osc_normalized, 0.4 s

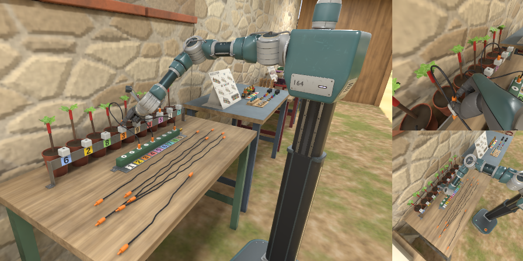R 381 -707 153, 49 -48 -73, -71 -71 0, 0, tips 17 36 124, 16 57 126, 6 46 63, -10 43 56, -22 42 51. Base. Camera 926 284 558, -68 -63 -37, -70 71 6

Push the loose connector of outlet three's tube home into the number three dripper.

[0.006, 0.008, 0.002, 0.000, 0.000, 0.000, 1.00, 0.000, 0.000, 0.000, 0.000, 0.000, 0.000, 0.000, 0.000, 0.000, 0.000, 0.000, 0.000, 0.000, 0.000, 0.000, 0.000, 0.000, 0.000]
